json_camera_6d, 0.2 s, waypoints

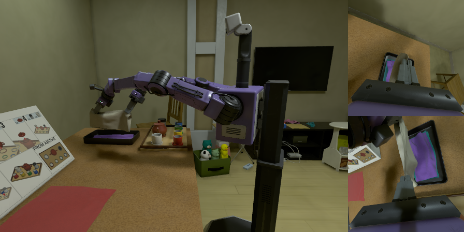R -264 -28 1120, -53 85 -1, 10 7 99, 2. L -451 -33 1139, -63 62 47, 9 -54 84, 2. Base. Camera 410, -1 -98 -22
{"right": {"position": [-0.264, -0.028, 1.120], "rotation": [-0.845, -0.521, 0.121, 0.099, 0.071, 0.993], "gripper": 0.002}, "left": {"position": [-0.451, -0.033, 1.139], "rotation": [-0.769, -0.574, -0.281, 0.093, -0.536, 0.839], "gripper": 0.002}, "base": [0.000, 0.000, 0.000]}

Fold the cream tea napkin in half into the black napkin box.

{"right": {"position": [-0.267, -0.022, 1.114], "rotation": [-0.832, -0.537, 0.141, 0.100, 0.105, 0.989], "gripper": 0.003}, "left": {"position": [-0.455, -0.027, 1.132], "rotation": [-0.770, -0.576, -0.275, 0.101, -0.536, 0.838], "gripper": 0.001}, "base": [0.000, 0.000, 0.000]}
